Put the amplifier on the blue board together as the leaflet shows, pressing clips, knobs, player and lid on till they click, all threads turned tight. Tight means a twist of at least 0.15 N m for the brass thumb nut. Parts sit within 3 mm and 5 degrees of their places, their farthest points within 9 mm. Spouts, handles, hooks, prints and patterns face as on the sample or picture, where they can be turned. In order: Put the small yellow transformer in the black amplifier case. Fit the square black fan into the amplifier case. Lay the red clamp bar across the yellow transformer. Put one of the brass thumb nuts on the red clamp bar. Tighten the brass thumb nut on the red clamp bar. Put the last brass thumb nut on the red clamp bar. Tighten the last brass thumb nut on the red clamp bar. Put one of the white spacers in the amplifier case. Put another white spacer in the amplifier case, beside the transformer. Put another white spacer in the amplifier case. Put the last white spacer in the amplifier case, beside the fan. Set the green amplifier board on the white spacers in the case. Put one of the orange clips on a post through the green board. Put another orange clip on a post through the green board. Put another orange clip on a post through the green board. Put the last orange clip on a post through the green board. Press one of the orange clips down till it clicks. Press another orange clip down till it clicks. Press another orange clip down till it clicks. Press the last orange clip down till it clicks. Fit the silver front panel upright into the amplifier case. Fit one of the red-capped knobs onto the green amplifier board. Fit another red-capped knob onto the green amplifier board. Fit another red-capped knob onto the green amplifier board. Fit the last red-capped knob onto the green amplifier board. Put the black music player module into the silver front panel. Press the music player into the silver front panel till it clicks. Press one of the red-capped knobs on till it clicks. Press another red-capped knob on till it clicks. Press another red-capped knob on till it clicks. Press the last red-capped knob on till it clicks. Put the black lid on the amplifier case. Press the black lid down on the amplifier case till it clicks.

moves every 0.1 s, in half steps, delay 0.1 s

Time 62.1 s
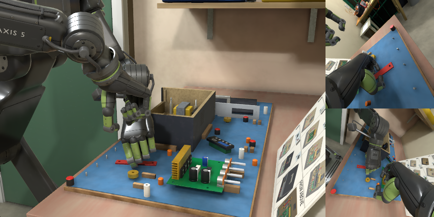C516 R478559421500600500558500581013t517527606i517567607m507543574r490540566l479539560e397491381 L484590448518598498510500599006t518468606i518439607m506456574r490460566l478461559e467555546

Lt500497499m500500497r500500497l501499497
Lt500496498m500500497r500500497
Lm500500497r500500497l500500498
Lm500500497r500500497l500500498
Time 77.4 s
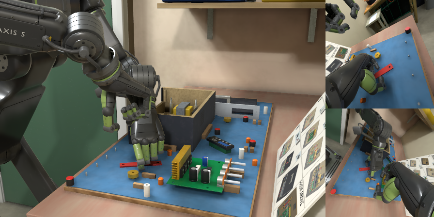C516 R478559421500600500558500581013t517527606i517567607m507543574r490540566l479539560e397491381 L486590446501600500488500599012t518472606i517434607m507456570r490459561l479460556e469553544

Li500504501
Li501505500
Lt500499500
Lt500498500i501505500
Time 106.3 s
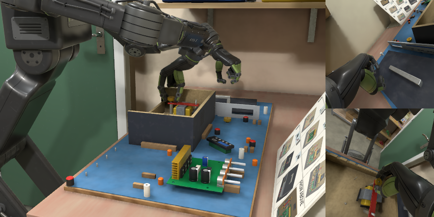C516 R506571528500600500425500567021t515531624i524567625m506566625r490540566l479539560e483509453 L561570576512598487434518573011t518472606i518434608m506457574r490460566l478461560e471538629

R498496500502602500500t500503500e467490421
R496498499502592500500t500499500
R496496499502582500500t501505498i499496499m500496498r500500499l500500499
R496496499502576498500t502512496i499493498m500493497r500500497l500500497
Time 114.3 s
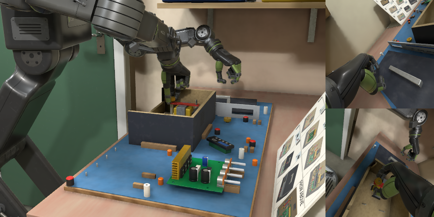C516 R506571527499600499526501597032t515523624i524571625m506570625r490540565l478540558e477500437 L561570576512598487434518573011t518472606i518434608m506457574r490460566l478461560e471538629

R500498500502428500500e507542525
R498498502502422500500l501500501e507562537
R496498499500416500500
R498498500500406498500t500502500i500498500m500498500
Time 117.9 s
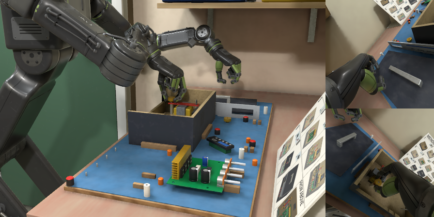C516 R505571528499600500598501480017t516530624i524562625m506562625r490543556l478541551e475528455 L561570577512598487434518573011t518472606i518434608m506457574r490460566l478461560e471538628

R497498493500422500500t500496500i500504500m500504500
R497498495500404500500t499493500i500508500m500508500r500498502l500499502e487448417
R496498497500398500500r500499504l500498505
R496498499502398500500t499498500i500504500r500499503l500499504
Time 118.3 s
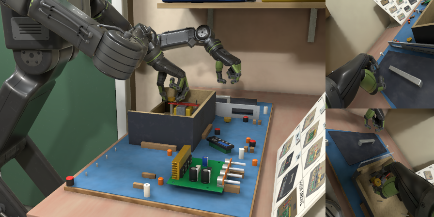C516 R506571527499600499593502537030t516524624i524569625m506568625r490541558l478541552e473519441 L561570576512598487434518573011t518472606i518434608m506457574r490460566l478461560e471538628

R496498499502404500500r500499506e500434458
R496496497502412500500l501500502e514422476
R498496498504420501500r500500504
R498496498504426501500r500500502l500500502
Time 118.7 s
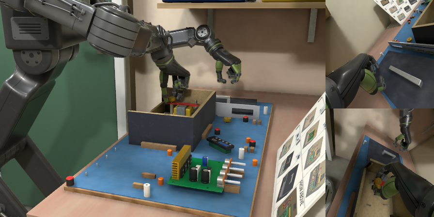C516 R505572527499600498549502587033t515523624i524571625m506571625r490540564l478540556e475505435 L561570576512598487434518573011t518472606i518434608m506457574r490460566l478461560e471538629

R500494500502430498500r500500502l500500502
R500496500502430498500
R500496500502426500500e506544527
R498496500502422500500l501500501
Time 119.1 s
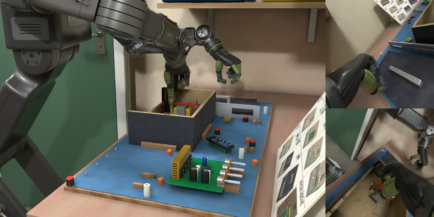C516 R506571527499600499499501600033t515523624i524571625m506571625r490540566l478540559e478505439 L561570576512598487434518573011t518472606i518434608m506457574r490460566l478461560e471538629

R496498499502414500500
R498498500502404498500t500504500i499495500m500496500
R498500500500400500500t500505500
R500498500500400500500i500495500m500496500
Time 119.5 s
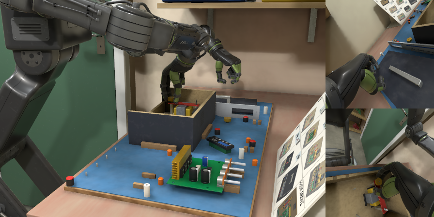C516 R506571527499600501437499578028t515525624i524568625m506568625r490540566l479540559e483510454 L561570576512598487434518573011t518472606i518434608m506457574r490460566l478461560e471538629

R500496500500410498500t500504500i500495500m500496500
R498496498500428498500t500504500i500495500m500496500e521482568
R497498495498480500500t500504500i500499500m500496500
R499500496498538500500t500501500m500501500
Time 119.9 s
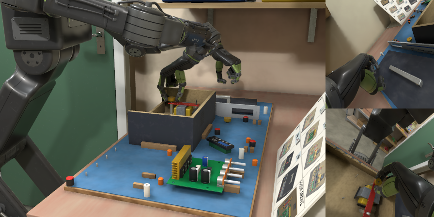C516 R506571528499600501405498531019t515530624i524564626m506564625r490540566l479540559e487508466 L561570577512598487434518573011t518472606i518434608m506457574r490460566l478461560e471538629

R499500494500576498500t501505499i499496499m500498499r500500499
R497500493500594498500t501511497i499492498m500495498r500500497l500500498
R499498496500602500500t502515495i499490497m500490496e466502412
R500498498500602500500r500500497l501500497
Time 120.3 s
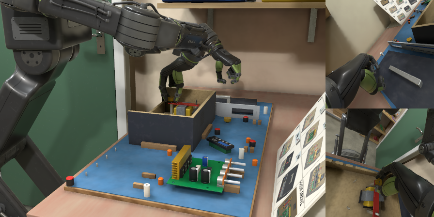C516 R506571527499600500437499577016t515533624i524562625m506565625r490540564l479540558e481510449 L561570576512598487434518573011t518472606i518434608m506457574r490460566l478461560e471538629

R500498498500596500500t502513496i498490497m499489496r500500497
R500496498500590500500t501513496r500500497l501500498
R500496498500582498500i498491497r500500497l500500498
R501498496500578498500r500500497l500500498
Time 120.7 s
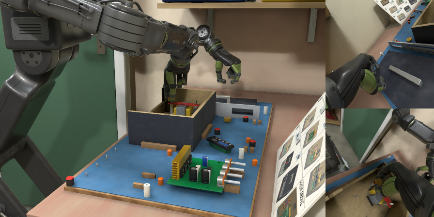C516 R505571528498600499500501600015t516533624i524562625m506564625r490540561l479540555e476507437 L561570577512598487434518573011t518472606i518434608m506457574r490460566l478461560e471538629

R501498496502574498500e483508479
R501496496500576498500r500501498l500501498
R501498496500580498500
R501498496500584498500
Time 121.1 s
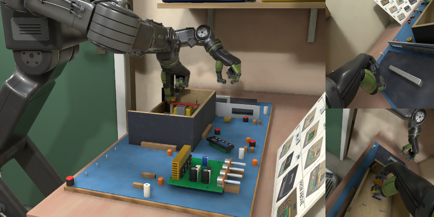C516 R505571528498600500552501585015t517533624i524562625m506564625r490540558l479540553e472512435 L561570577512598487434518573011t518472606i518434608m506457574r490460566l478461560e471538629

R501496496500592500500t499514495r499501499l500501499
R503496496500600500500
R503496496498602498500
R501496496498600498500m500492497r500501499e517546581
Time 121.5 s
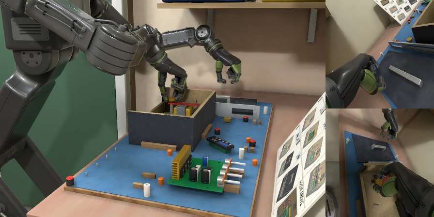C516 R505571528498600501594502533015t517532624i524562625m506563625r490541557l478542552e473525445 L561570577512598487434518573011t518472606i518434608m506457574r490460566l478461560e471538629

R501496494498588498500
R501496494498568500500
R499496494498536500500
R499496494498512500500t498516495i499493498r500501499l500500499
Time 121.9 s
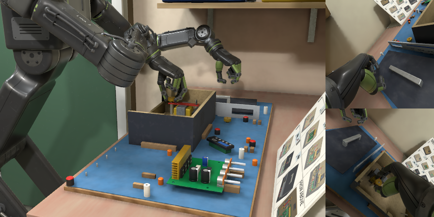C516 R505571528498600501597502477016t516531624i524561625m506562625r490542556l478542551e474531458 L561570577512598487434518573011t518472606i518434608m506457574r490460566l478461560e471538628

hold
hold
R499496494500496498500t499511497i499495499m500495498
R499496494500488498500t500502500i500499500m500499500
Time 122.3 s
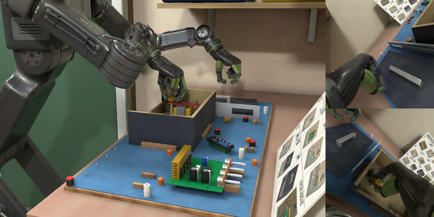C516 R505571528498600500597502475016t516531624i524561625m506563625r490543556l478542551e474531458 L561570577512598487434518573011t518472606i518434608m506457574r490460566l478461560e471538628

R499498494498468500500t500499500i500502500m500502500
R499498494498446500500t499497500i500504500m500504500
R499498496500424500500t499494500i500508500m500507500r500499501l500500501e494458428
R496498497502406500500t498494499i500508499r500499502l501498503
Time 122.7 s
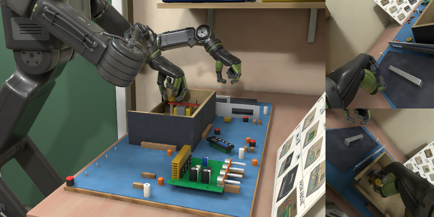C516 R505571527499600499600501503023t517527625i524564626m507566625r490543556l478542551e473526448 L561570576512598487434518573011t518472606i518434608m506457574r490460566l478461560e471538628

R496498499502398500500t498496500i499505500r500498506l500499504
R496496499502398500500r500499504l501498504e493438438
R498496500502404500500m500501500l501499505
R498496500502412500500r500500502e514426476
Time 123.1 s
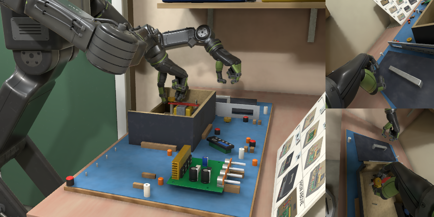C516 R505572527498600498573502568033t515522624i523571625m506570625r490541561l478539555e472514436 L561570576512598487434518573011t518472606i518434608m506457574r490460566l478461560e471538629

R498496500504418499500
R500494500504424499500r500500502l500500502
R500496500502428498500r500500502
R500496500502428500500r500500502
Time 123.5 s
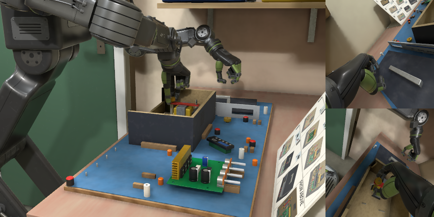C516 R506571527499600499523501597034t515522625i523571626m507571625r490541563l479539559e476504436 L561570577512598487434518573011t518472606i518434608m506457574r490460566l478461560e471538629

R500496500502424500500r500500502e514526532
R498496502502418500500
R498496500502410500500
R498496500502402500500t500506500i500495500m500495500
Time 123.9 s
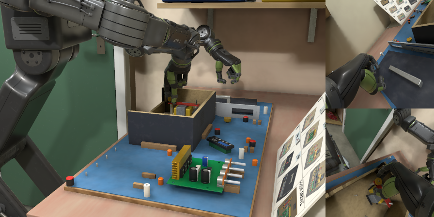C516 R506571527499600499466500594034t515522625i523571626m507571625r490541565l479539560e480508446 L561570576512598487434518573011t518472606i518434608m506457574r490460566l478461560e471538629

R498498500502400498500
R498498500500402498500t500505500i500494500m500495500e534490590
R498498500500412500500t500505500i500494500m500495500
R498498498500436500500t500505500i500494500m500501500
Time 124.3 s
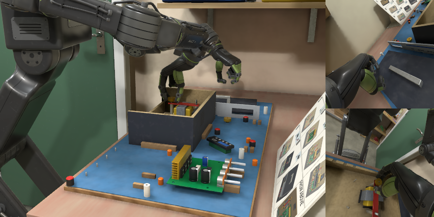C516 R506571528499600501412499548022t515528625i523565626m506566625r490541565l479539560e487508464 L561570577512598487434518573011t518472606i518434608m506457574r490460566l478461560e471538629

R499498496500492498500t500505500i500500499m500501500
R499498496498548498500t500504499i500497499m500497499
R499500494498582500500t501509497i499493498m500493498r500500498l500500498e480504428
R497500495500594500500t502512496i499490498m499492498r500500497l501500497
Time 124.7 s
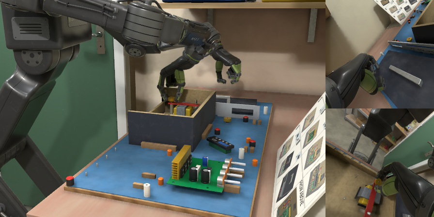C516 R506571528499600500415499553018t514532625i524564626m507565625r490541565l479539559e485509458 L561570577512598487434518573011t518472606i518434608m506457574r490460566l478461560e471538629

R499498496500600500500t503513496i498490497m499492497r500500497
R498498498500600500500t503514496i498490497m500491497r500500497l501501497e465492420
R498498498500592500500t502514495i498490497r500500497
R499498496500584500500r500500497l500500498
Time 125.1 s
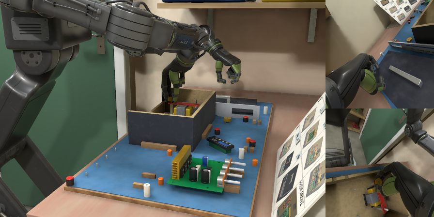C516 R506571528499600499471500596016t515533624i524563626m506564625r490541561l479540556e478507442 L561570577512598487434518573011t518472606i518434608m506457574r490460566l478461560e471538629

R499498496502578498500r500500497l500500498
R498498498500574498500e482494471
R498498498500570500500r500501498l500501498
R498498498500572500500
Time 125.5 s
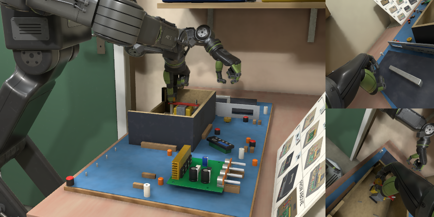C516 R505571528499600499527501596015t516533624i524563626m507564625r490541558l479540553e475506435 L561570577512598487434518573011t518472606i518434608m506457574r490460566l478461560e471538629

R498498498500578500500
R498498498500584498500r499501499l500501499
R500498498500590498500
R500496498500596500500
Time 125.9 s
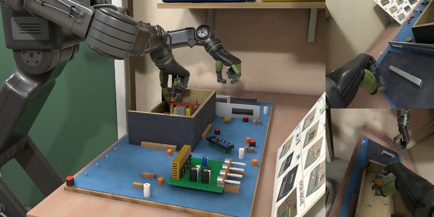C516 R505571528499600500575501566015t516533624i524563626m507563625r490542557l478541552e472517438 L561570577512598487434518573011t518472606i518434608m506457574r490460566l478461560e471538629

R500496498498602500500e517554569
R500498498498600500500
R501496496498588500500
R499496496498570500500e511528566
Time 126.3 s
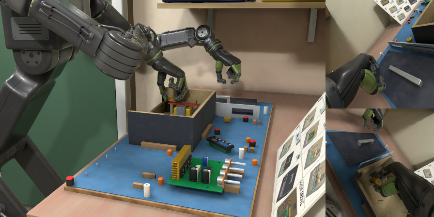C516 R505571528499600501600501499016t516531624i524562626m506562625r490542556l478541551e474528453 L561570577512598487434518573011t518472606i518434608m506457574r490460566l478461560e471538628

R499496496498540500500
Rt500517495m500495498r500501499
hold
hold
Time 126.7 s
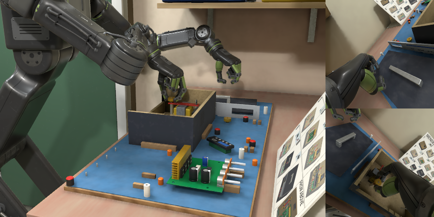C516 R505571528499600500597501474016t516531624i524562626m507562625r490543556l478542551e475530458 L561570577512598487434518573011t518472606i518434608m506457574r490460566l478461560e471538628

R499498496500496500500t500512497i499494498m500496499
R499498496500488500500t500503499i500498499m500499499
R499498496500468500500t500499500i500501500m500501500
R499498496500446500500t500497500i500504500m500504500
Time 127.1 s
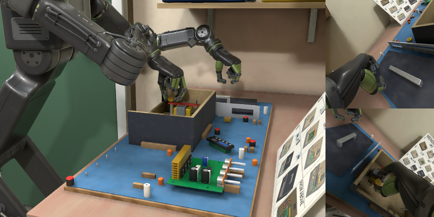C516 R505571528499600500598501480017t517530625i525562625m507562625r490543556l478542551e475529455 L561570577512598487434518573011t518472606i518434608m506457574r490460566l478461560e471538628

R497498495500422500500t499496500i500507500m500506500r500500501e492458428
R497500495500406500500t499493499i499508500m500507500r500499502l500499504
R497500495500398500500i499505500r500498506l500499503
R496498497502398500500t499497500r500499504l501498506e491436438
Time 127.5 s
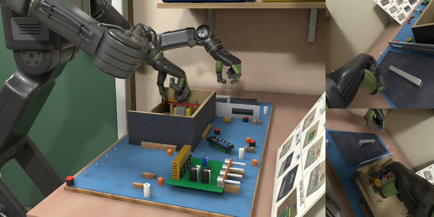C516 R506572527499600499593502537031t516524624i524570625m507569625r490542558l478541553e473519440 L561570576512598487434518573011t518472606i518434608m506457574r490460566l478461560e471538629

R496496499502404500500t499500500l501499504
R496496499502412500500r500498503l501499504e513424478
R496498497502418500500r500498503
R500496498504426501500r500499503
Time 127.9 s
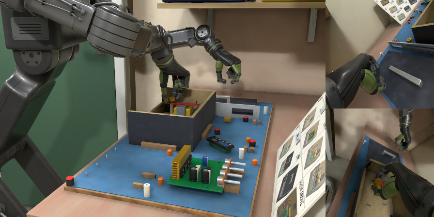C516 R505572527499600498549502587033t515523624i524571625m507571625r490540563l479539559e475504435 L561570576512598487434518573011t518472606i518434608m506457574r490460566l478461560e471538629

R500494500504432501500
R500494500502432498500r500501501e511508520
R498496500502426498500r500501501e506544527
R498498500502422500500
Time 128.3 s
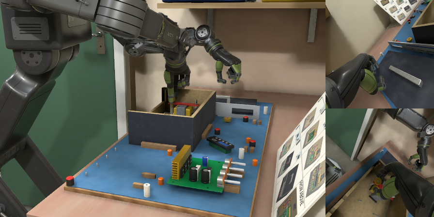C516 R506571527499600499499501600033t515523624i524571625m507571625r490540565l479539559e477505439 L561570576512598487434518573011t518472606i518434608m506457574r490460566l478461560e471538629

R498498498502414500500r500500501
R498498500502404498500t500504500i500495500m500496500
R498498502500400498500
R498498500500400498500i500495500m500496500
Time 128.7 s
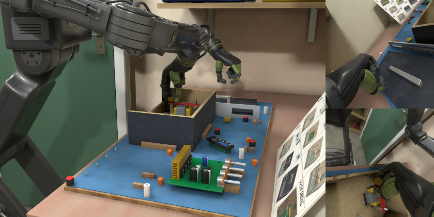C516 R506571527499600501438499578029t515525624i524568626m507569625r490540566l479539559e483510453 L561570576512598487434518573011t518472606i518434608m506457574r490460566l478461560e471538629

R498498498500410500500t500503500i500495500m500495500
R498498498498428500500t500503500i500495500
R498498498498480500500t500503500i500494500m499500500e507490523
R499498496498538498500t500503500i500500499m500501500
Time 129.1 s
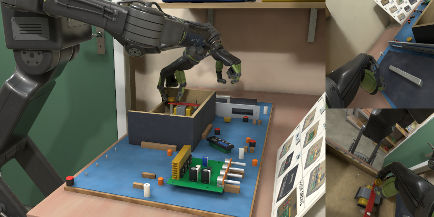C516 R506571528498600501405498531020t515528624i524563626m507564625r490540566l479539559e487508466 L561570577512598487434518573011t518472606i518434608m506457574r490460566l478461560e471538629

R499500494500576498500t500501500i500497499m500499500
R499500494500594500500t501508498i499493498m500494498r500500498l500500499e472506415
R498498498500600500500t501515495i498489497m499490496r500500497l500500497
R500498498500602500500t502518494i498489497m499488496r500500497l501500497
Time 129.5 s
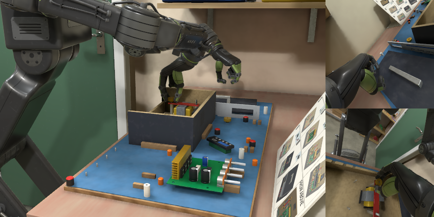C516 R506571527499600500437499577016t516532623i524562625m506565625r490540565l479539559e482509449 L561570576512598487434518573011t518472606i518434608m506457574r490460566l478461560e471538629

R502496498502594500500i498488496r500500497l501501497
R503496496500586498500t501516494m500488496r500500497
R503498496500582498500t500516494r500500497l500500498
R503498496500578498500r500500497l500500498
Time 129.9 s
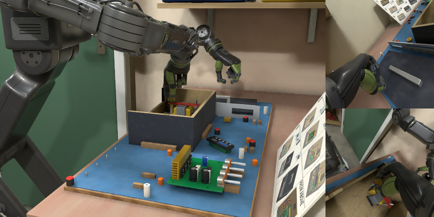C516 R505571528499600500498500600014t517533623i524561625m506564626r490540561l479540555e476507437 L561570577512598487434518573011t518472606i518434608m506457574r490460566l478461560e471538629

R503496496500574498500e485504480
R501496496500574500500t499516494r500501498l500501498
R501498496500578500500
R503498494498584498500
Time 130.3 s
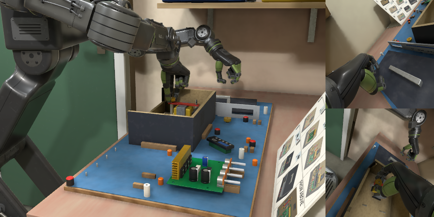C516 R505571528498600500551501586014t517533623i524561625m506564625r490540558l479540553e473511435 L561570577512598487434518573011t518472606i518434608m506457574r490460566l478461560e471538629

R503496494498592498500r500501499l500501499
R503496494498600498500
R503496494498604498500
R501496494498602500500r499501499e515548579
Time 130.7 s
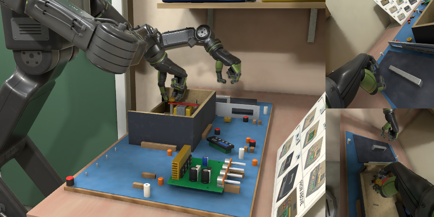C516 R505571528498600500594502535015t517532623i524560625m506563625r490541557l478541552e473525445 L561570577512598487434518573011t518472606i518434608m506457574r490460566l478461560e471538629

R501496492498590500500
R501496492498572498500
R499496492498540498500t498518494i498490497m499491496r500501499
R497496492498516500500
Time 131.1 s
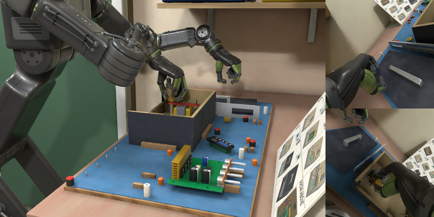C516 R505571528499600501597501477015t517531623i524559625m506562625r490542556l478542551e474531458 L561570577512598487434518573011t518472606i518434608m506457574r490460566l478461560e471538628

hold
hold
R499496492498496500500t498513496i498493498m500494498
R499496492498488500500t499504499i499498499m500498499
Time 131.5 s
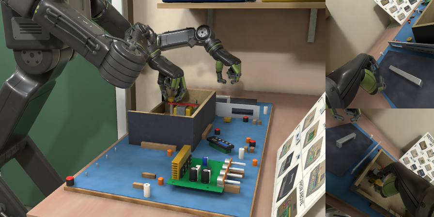C516 R505571528499600501597501475015t517531624i524560625m506562625r490543556l478541551e474531458 L561570577512598487434518573011t518472606i518434608m506457574r490460566l478461560e471538628

R497498492498470500500t500499500i500501500m500501500
R497498492498448500500t500497500i500503500m500504500e499470447
R497498492500424500500t499495500i500506500m500506500r500500501e494456428
R499498494500406500500t498492500i500510499m500507500r500499502l500499504e487450419
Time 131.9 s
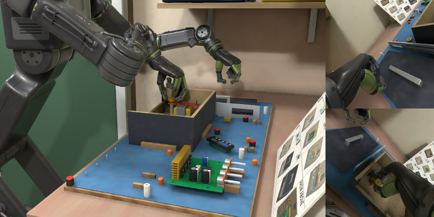C516 R505571528499600499600501503021t518528624i525563626m506565625r490543556l478541551e473526448 L561570576512598487434518573011t518472606i518434608m506457574r490460566l478461560e471538628

R498498498502398500500t498495500i499510499r500498506l500499503
R496498499502400500500t498498500i499504500m500502500r500499504l501498505
R498496500502406498500l501499504e502438460
R498496500502412498500i500498500r500500502l501499504e517422478
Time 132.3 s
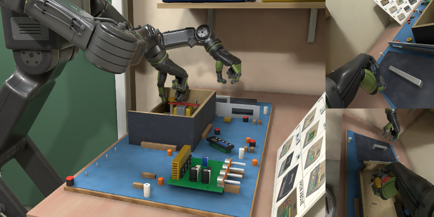C516 R505572527498600499573502568034t516523624i524573625m506571625r490541561l478540556e472514436 L561570576512598487434518573011t518472606i518434608m506457574r490460566l478461560e471538628

R500496498502420500500l500500502
R502496498502428500500r500500502l500500502
R500496500502430500500r500500502
R500496500502428500500r500500502
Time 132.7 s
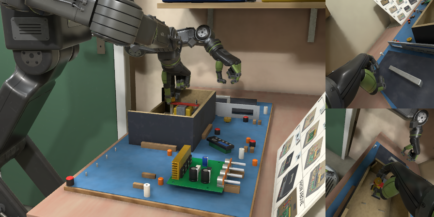C516 R506571527499600499524501597033t515523624i524571625m506571625r490541563l478539559e476503437 L561570576512598487434518573011t518472606i518434608m506457574r490460566l478461560e471538629

R498496500502422500500r500500502e512530532
R498496502502416500500
R498498500502410500500r500499501
R498498500502402498500t500504500i500496500m500495500
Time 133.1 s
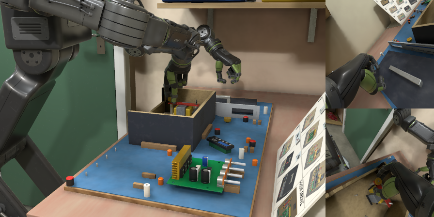C516 R506571527499600499466500594033t515523624i524571625m506571625r490541566l478539560e480508446 L561570576512598487434518573011t518472606i518434608m506457574r490460566l478461560e471538629

R498498500502400498500
R498498500500402500500t500504500i500496500m500495500e535488592
R498498500500412500500t500503500i500496500m500495500
R498496498500436498500t500503500i500496500m501500500
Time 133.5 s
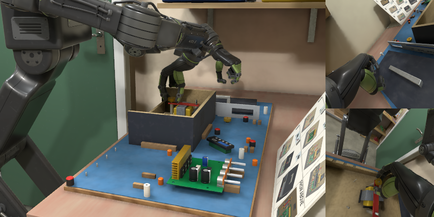C516 R506571528498600501413498548024t515527624i524567625m506566626r490540566l478539560e487508464 L561570577512598487434518573011t518472606i518434608m506457574r490460566l478461560e471538629

R499498496498492498500t500503500i500496500
R499498494498546500500t500503500i499500500
R497498493500582500500t500503501i500501500e480508428
R499498496500596500500t500503501m499499500
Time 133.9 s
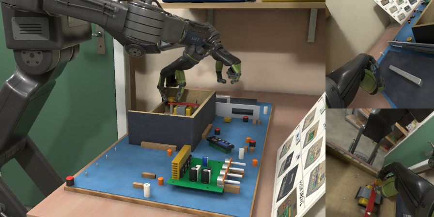C516 R506571527499600500415499553021t516530624i524565626m507567626r490540566l478539560e485509458 L561570577512598487434518573011t518472606i518434608m506457574r490460566l478461560e471538629

R498500498500602500500t499504500
R498498500500600500500t499506500i500499500e465492420
R498496500500592498500t500506500m500498499
R498498500500582498500t501506498i499496499m500495498l500500499
